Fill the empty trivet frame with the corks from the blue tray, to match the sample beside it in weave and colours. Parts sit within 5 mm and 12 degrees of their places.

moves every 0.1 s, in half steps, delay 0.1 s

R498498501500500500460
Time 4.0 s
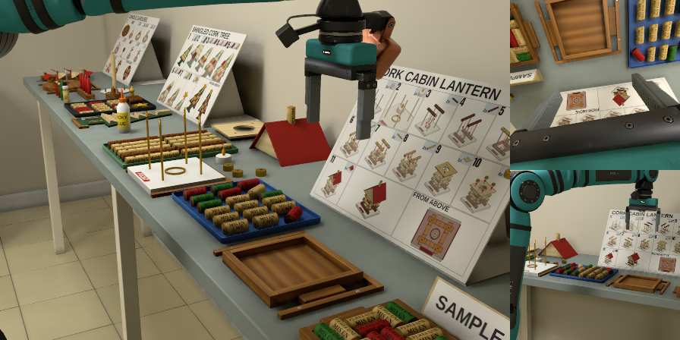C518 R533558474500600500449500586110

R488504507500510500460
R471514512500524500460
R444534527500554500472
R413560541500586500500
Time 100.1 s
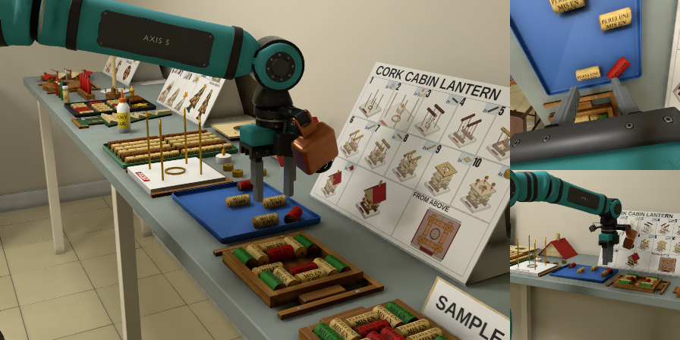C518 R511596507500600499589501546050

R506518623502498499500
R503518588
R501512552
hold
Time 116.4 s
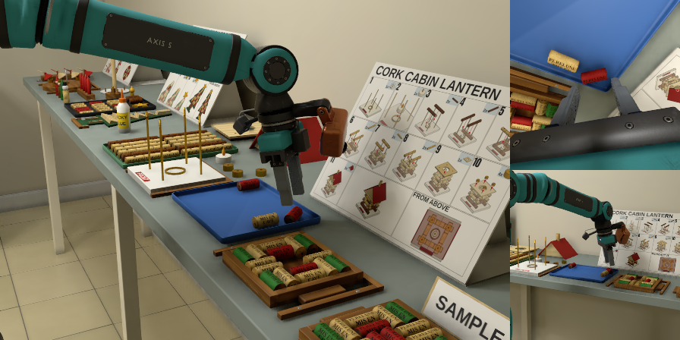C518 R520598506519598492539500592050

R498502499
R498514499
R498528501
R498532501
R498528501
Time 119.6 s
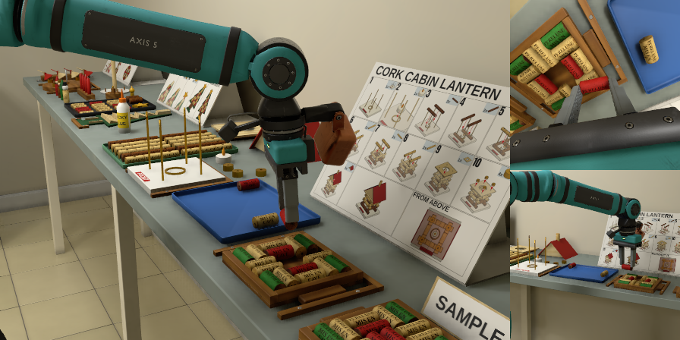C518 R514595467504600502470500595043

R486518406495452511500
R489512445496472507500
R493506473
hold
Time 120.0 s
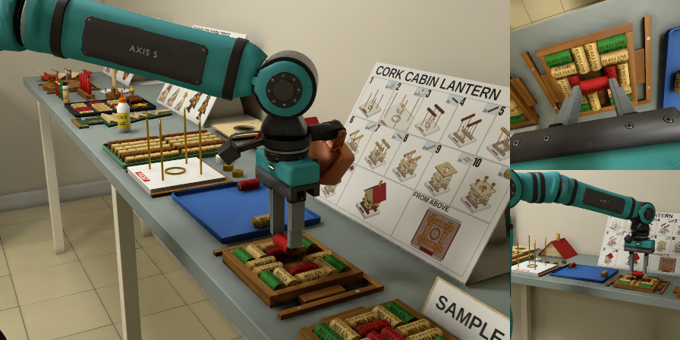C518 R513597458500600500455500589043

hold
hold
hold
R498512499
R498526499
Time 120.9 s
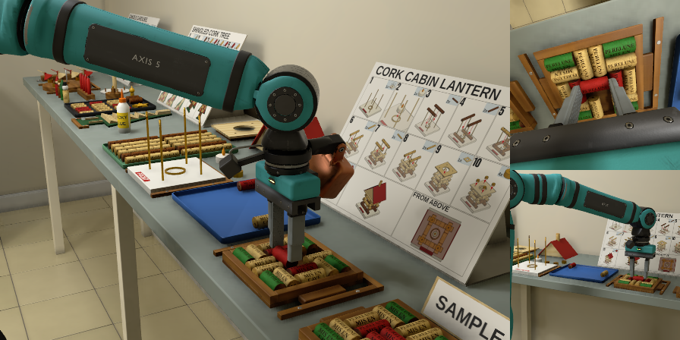C518 R513602457500600500455500589043

R498506501
R498502501500498500510
R498498501500498500507
hold
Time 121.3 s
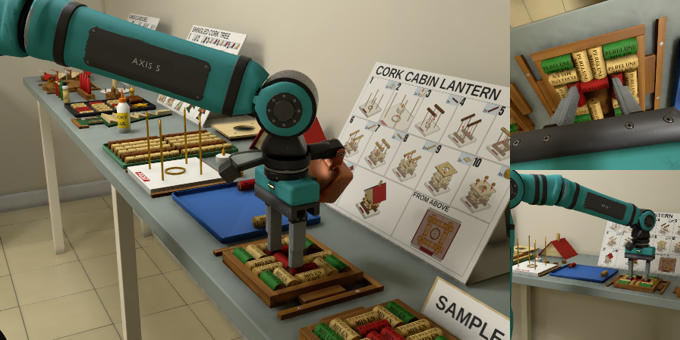C518 R513603457500600500454500589050

hold
R498498499
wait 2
R498488501
R499478504500504500500
R495464515500516500500
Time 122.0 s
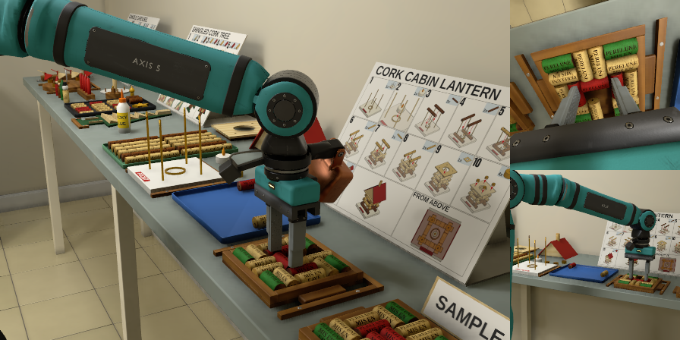C518 R513602457500600500454500589050

R495456532500534500500
R490460564500564500500
R486468592500594500500
R481480613500614500500
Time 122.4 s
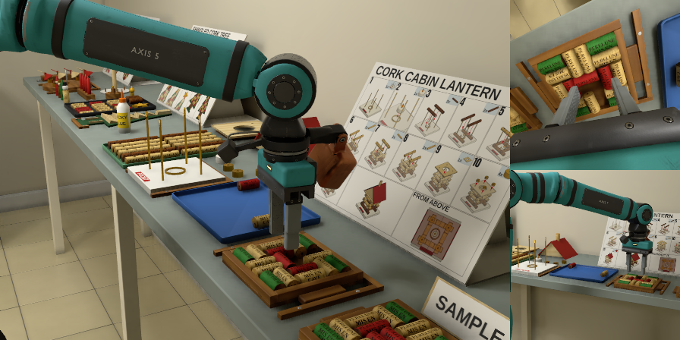C518 R512596467500600500488500599050

R479488621501626498500
R478494623501628498500
R478498623501626498500
R480506617502622501500
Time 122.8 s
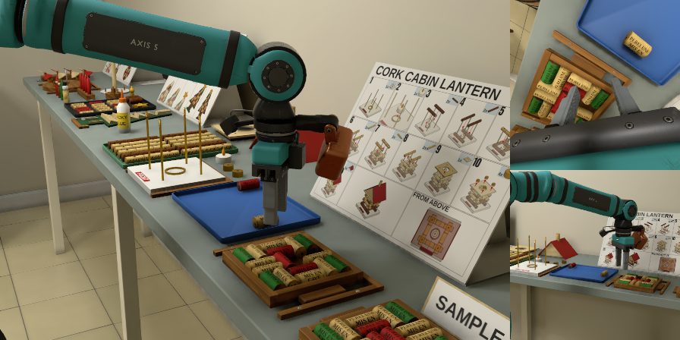C518 R510596483500600500545500589050

R482514609502614501500
R484518589502592501500
R488516567500568500500
R492510541500542500500
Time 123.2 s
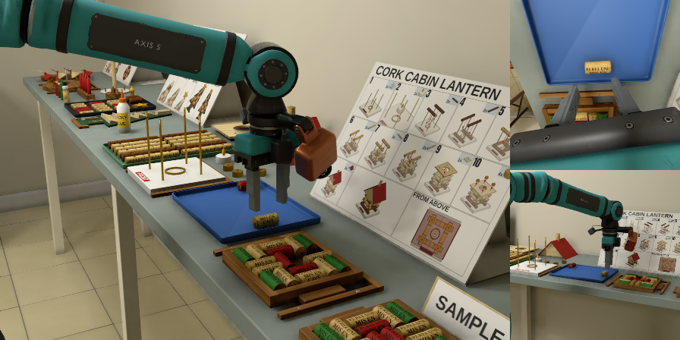C518 R507598499500600500586500551050

hold
hold
hold
hold
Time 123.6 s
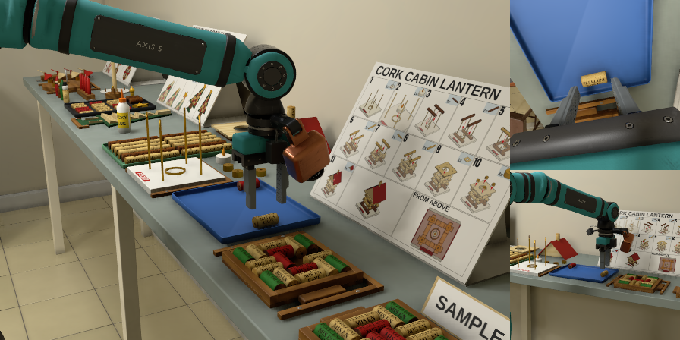C518 R507599501500600500589500546050

hold
R498514499
R498530499
R498536499
R498530499
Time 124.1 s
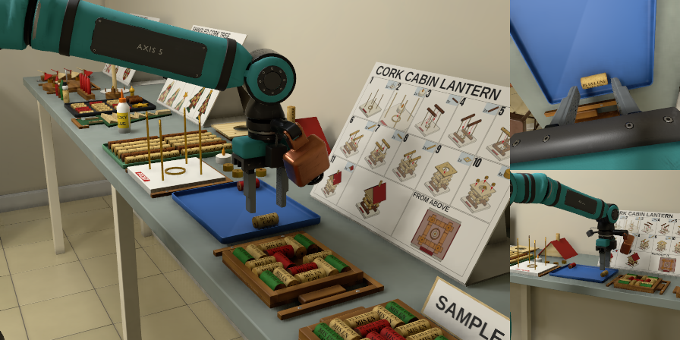C518 R507603501500600500589500546050

R498518499
hold
R498504501
hold
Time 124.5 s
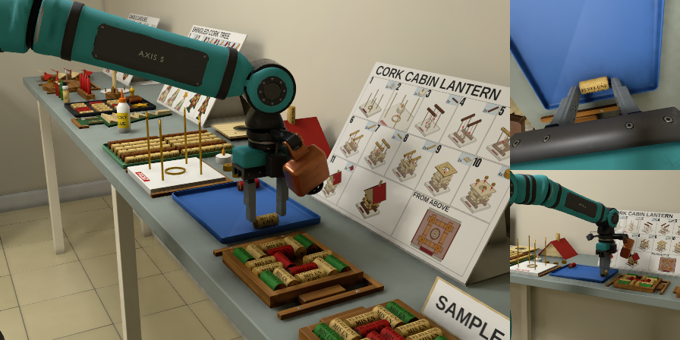C518 R507605501500600500589500546050

R498500501500500500490
hold
R498498499
hold
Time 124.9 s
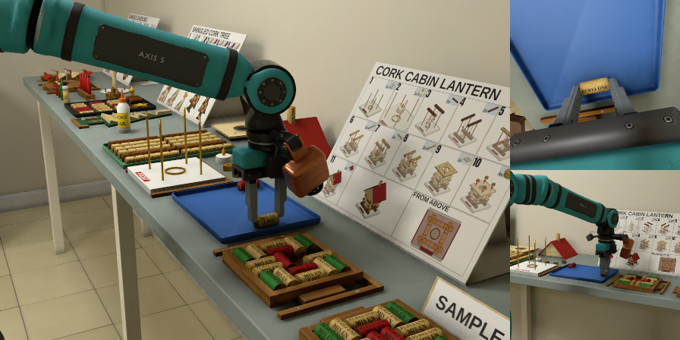C518 R507605501500600500589500546043

hold
R498498499501500498497
hold
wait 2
R496474501
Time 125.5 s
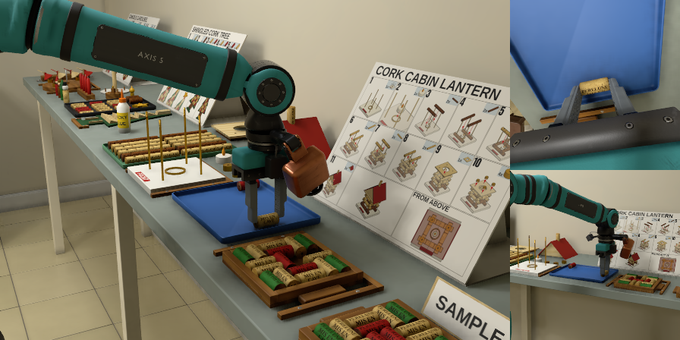C518 R507605501500600500589500546043

R497450497
R504436487
R512438466
R529452436
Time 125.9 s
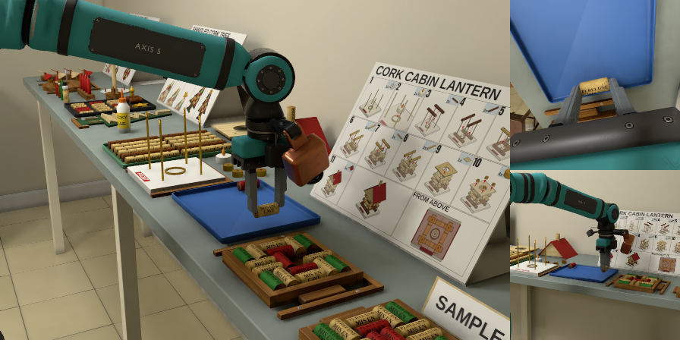C518 R508598499501600500589499546043

R543466404
R553480382
R558492373
R556506375
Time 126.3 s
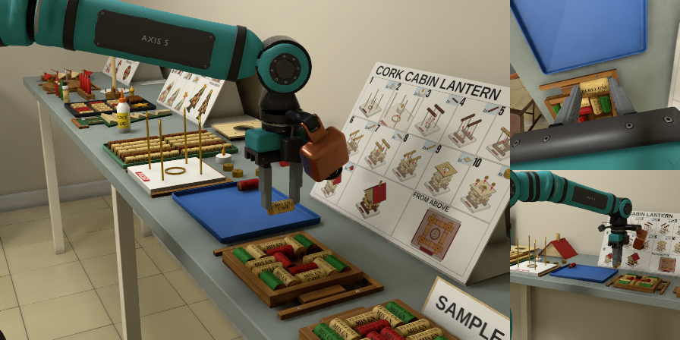C518 R515594483500600501589499546043

R550516386
R540520407
R528518433
R516510461
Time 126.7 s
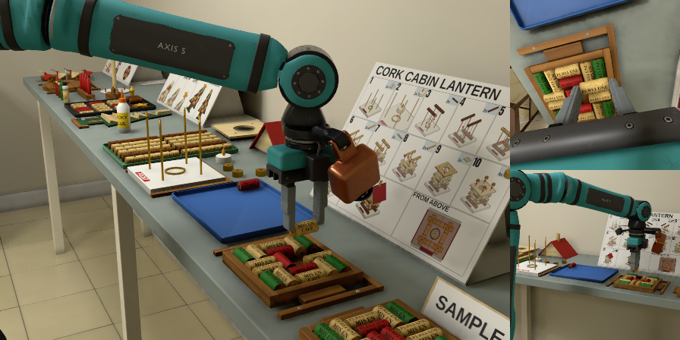C518 R522597468500600501589499546043

R508504481
hold
hold
hold
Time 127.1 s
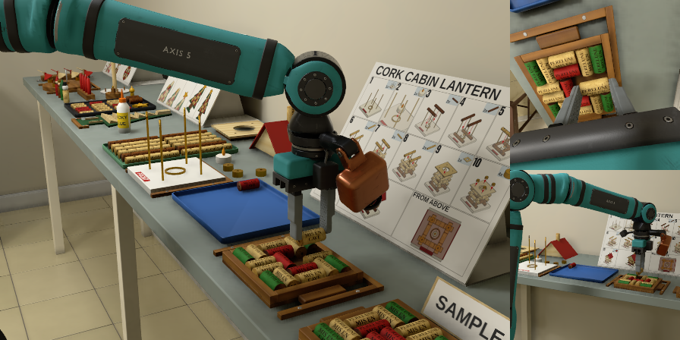C518 R524598465500600500589500546043

hold
R498516501
R498530501
R499538504
R499534502
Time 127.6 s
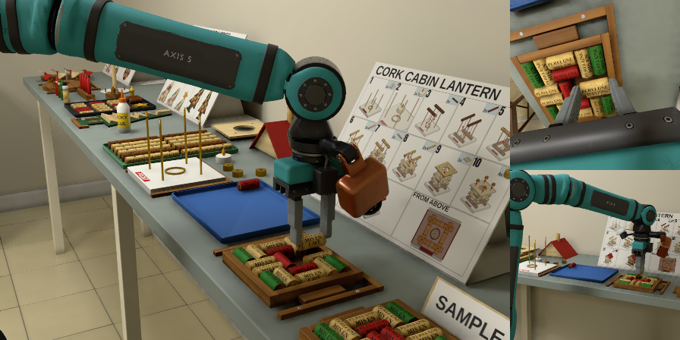C518 R524601466500600500589500546043

R499524502
R498516501
hold
R498502501500500500510
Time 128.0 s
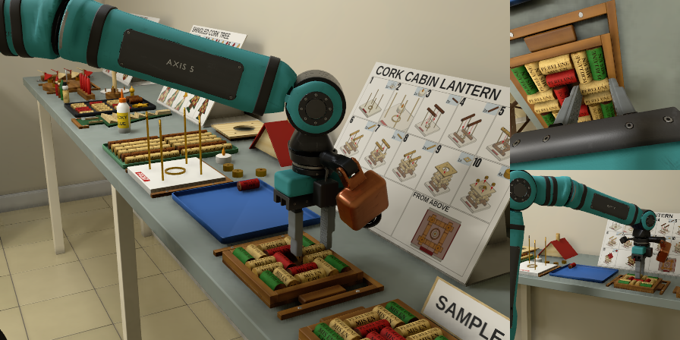C518 R524605466500600500589500546043

R498498501500500500507
hold
hold
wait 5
R498496501
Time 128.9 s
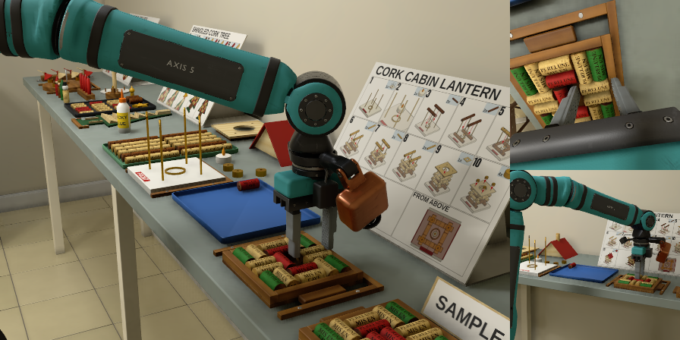C518 R524605466500600500589500546050

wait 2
R498482501
R497466503
R492452519
R486448542
R473456584
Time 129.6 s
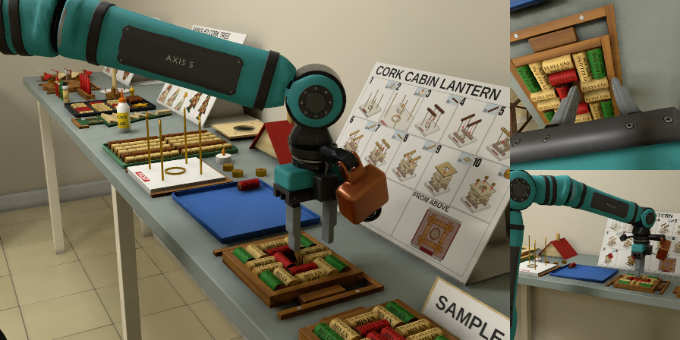C518 R524600467500600500589500546050

R462466622
R452478649
R448488662
R447494666
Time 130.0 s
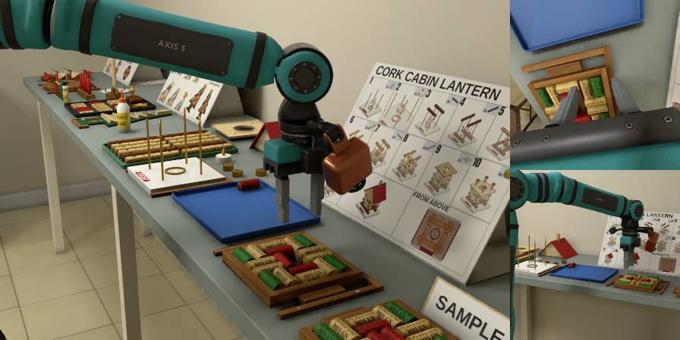C518 R518595485500600500589500546050

R446496668
R446498668
R446498668
R446498668
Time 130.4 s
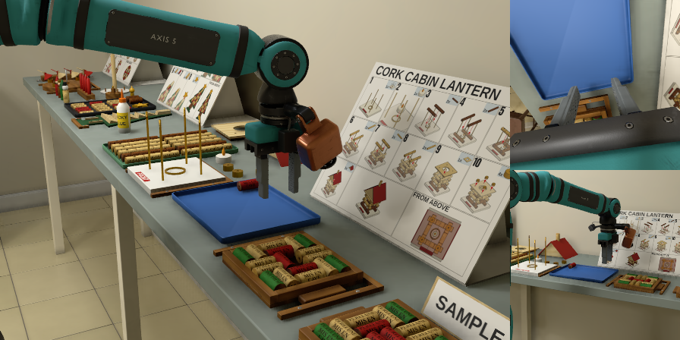C518 R510595513501600499589500546050

R447500666
R449508658
R453516645
R462520616
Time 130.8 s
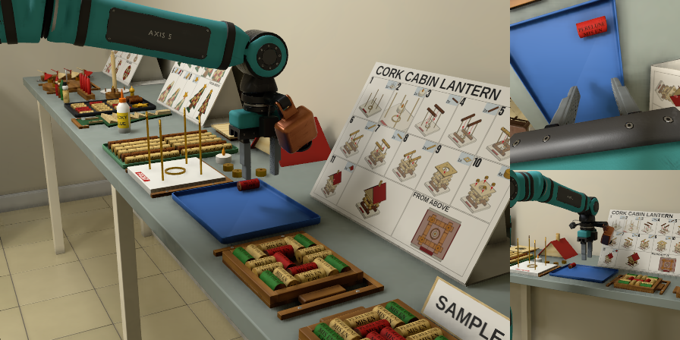C518 R503596535501600499589500546050

R471518585
R483512549
R491506524
hold
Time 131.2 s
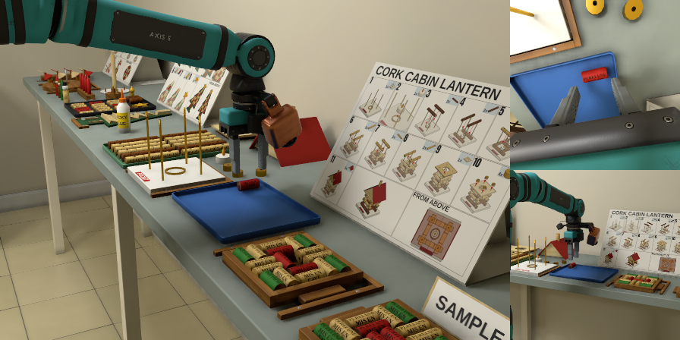C518 R499598548501600500589500546050

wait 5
R499498498
hold
hold
R499514498
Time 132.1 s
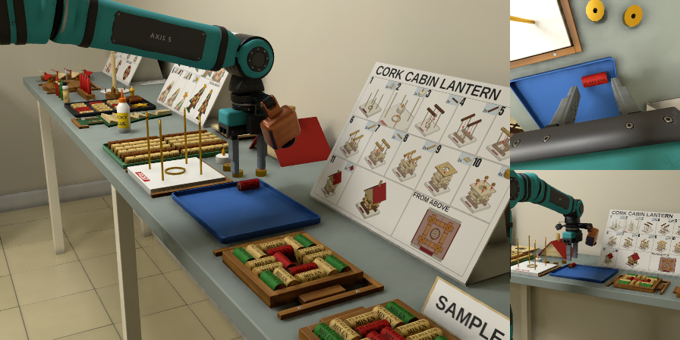C518 R499599549500600500589500546050

R500530500
R500534500
R500526500
R498514499
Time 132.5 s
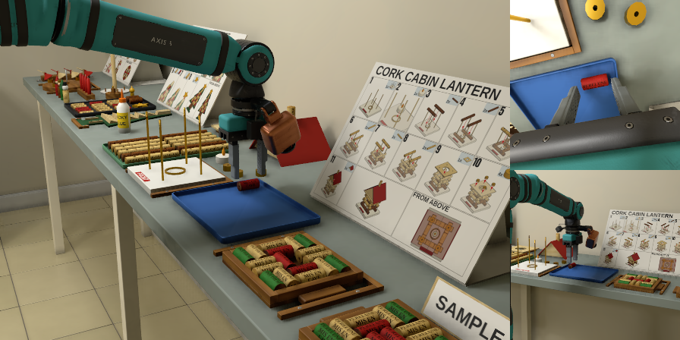C518 R499603549500600500589500546050

hold
hold
R498500499
R498500499500500500490
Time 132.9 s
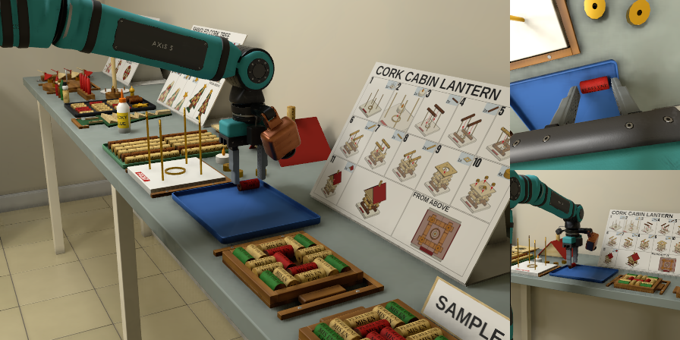C518 R499604549500600500589500546050

hold
hold
hold
hold
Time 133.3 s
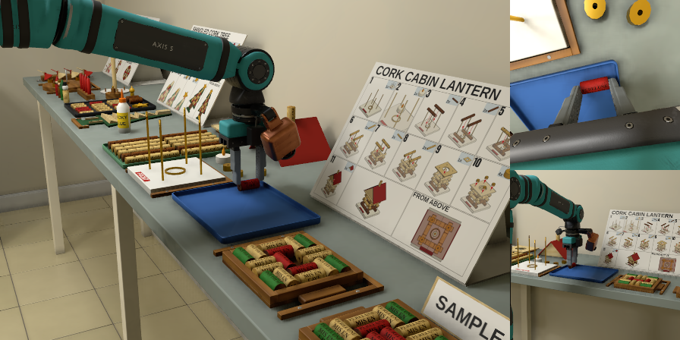C518 R499605549500600500589500546043

R499498498500500500497
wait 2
R498474499
R499452498500498500500
R502436480500490500500
R507438454500478500500
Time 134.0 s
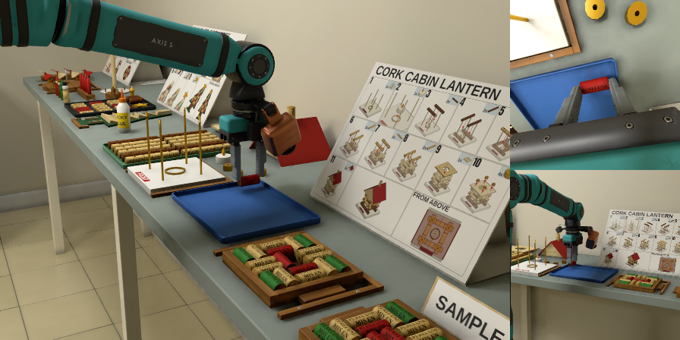C518 R499600548500600500588500547043

R518450409500456500500
R526466370500434500500
R532480341500420500500
R534488327500414500500
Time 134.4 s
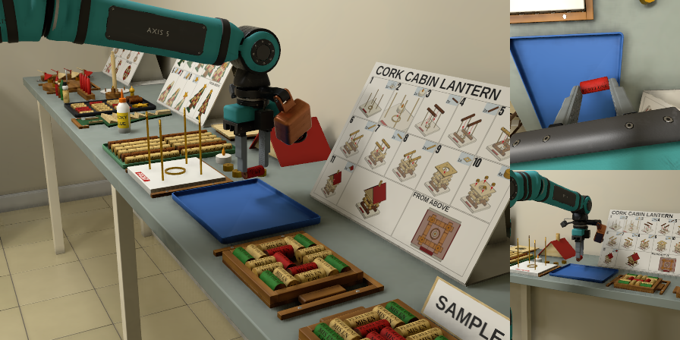C518 R503593532500600501571500570043

R534494320499410498500
R535498318499410498500
R535500318499408498500
R537500319498410499500
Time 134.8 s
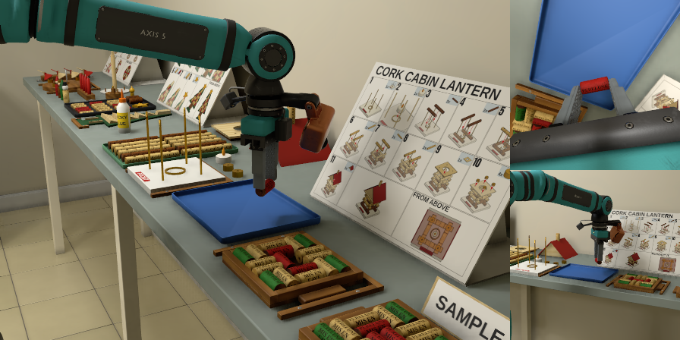C518 R508593505500600501531499595043

R537500319498410499500
R536500321498410499500
R534508329498414499500
R530516342496420499500
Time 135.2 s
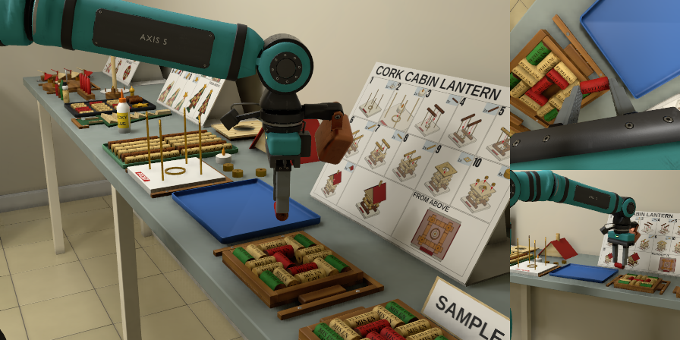C518 R514593478500600501484498599043

R523520373497436497500
R516520409498454499500
R508512446498472499500
R504506474
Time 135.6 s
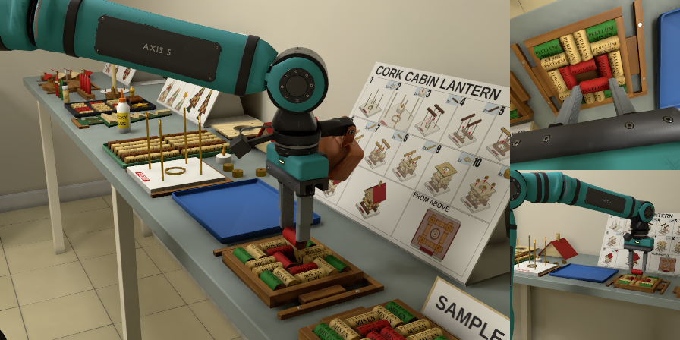C518 R518597461500600501456499590043

hold
hold
hold
hold
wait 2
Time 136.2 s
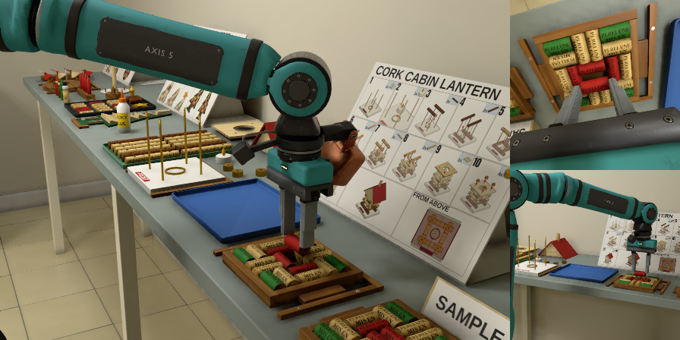C518 R518597460500600500454500589043

R498496501
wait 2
R497512503
R497526503
R498532501
R498528501
R498520499
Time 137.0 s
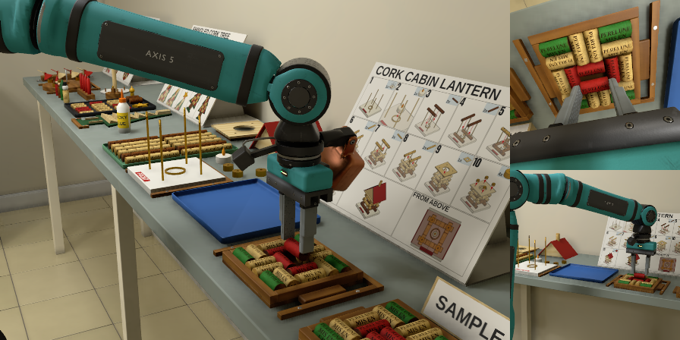C518 R518600460500600500454500589043

R498514501
hold
R498500501500500500510
R498498501500500500507
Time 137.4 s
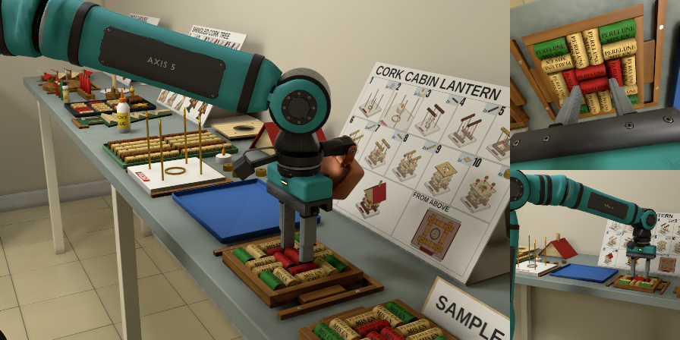C518 R518603460500600500454500589044

hold
hold
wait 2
R498480499
R496458499
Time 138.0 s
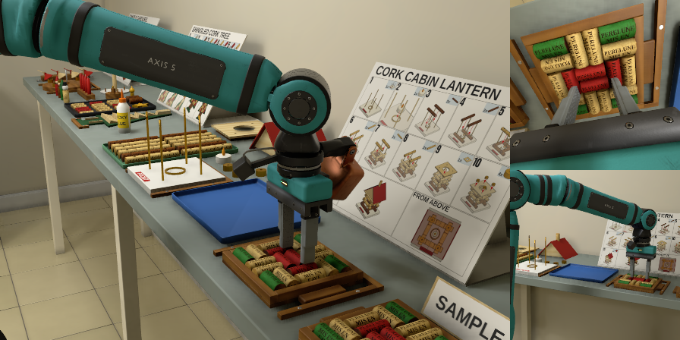C518 R518603460500600500454500589050

R489424495
R479396492501500498530
R469374487
R461366482500500500540
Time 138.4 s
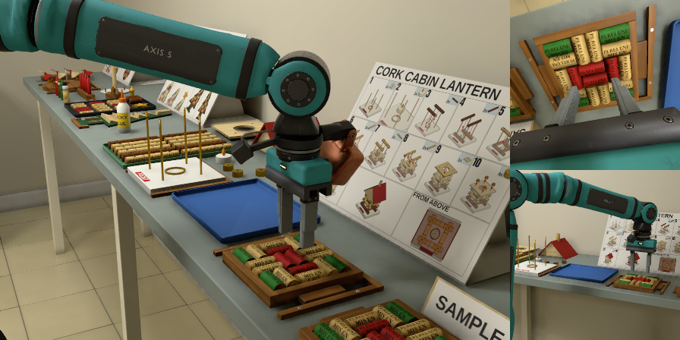C518 R516590459500600500454500589080

R463384483500500500530
R471412485
R479446492
hold
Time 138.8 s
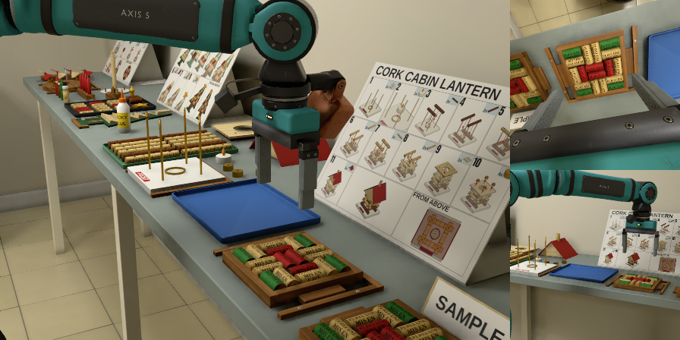C518 R511574456501600500454500589110

hold
hold
hold
hold
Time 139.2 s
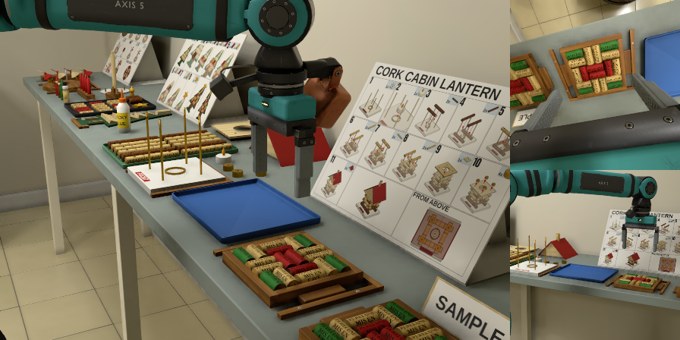C518 R511573456500600500454500589110

hold
hold
hold
hold
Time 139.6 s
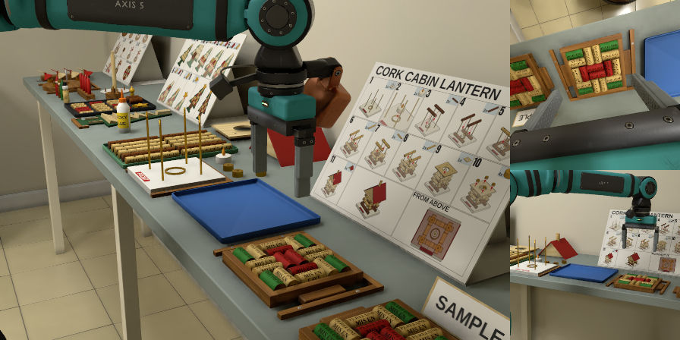C518 R511573456500600500454500589110

hold
hold
hold
hold
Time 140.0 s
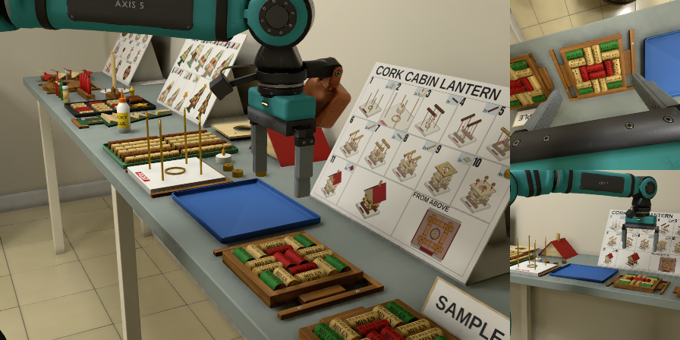C518 R511573456500600500454500589110

done
